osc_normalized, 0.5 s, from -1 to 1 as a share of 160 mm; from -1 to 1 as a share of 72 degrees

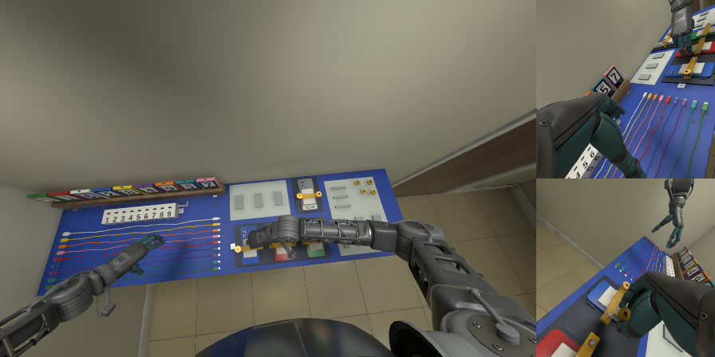R 243 23 74, 0 -1 -100, -5 100 -1, 20, tips 14 28 124, 23 63 125, 6 64 125, -10 43 56. L 252 415 156, 0 0 -100, -82 57 0, 96, tips 15 12 123, 21 -106 124, 4 -106 125, -13 -107 122. Base. Head -9 69. Camera 215 -8 864, 36 -5 -93, -15 -99 0

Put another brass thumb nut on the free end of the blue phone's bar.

[-0.011, 0.045, -0.065, 0.004, 0.000, 0.015, 0.90, 0.000, 0.001, 0.006, 0.000, 0.000, 0.000, 0.000, 0.000, 0.000, 0.000, 0.000, 0.000, 0.000, 0.000, 0.000, 0.000, 0.000, 0.000, -1.00, 0.000, 0.000, 0.000, 0.000, 0.000, 0.000, 0.000, 0.000, 0.000, 0.000, 0.000, 0.000, 0.000, 0.000, 0.000, 0.000, 0.000]
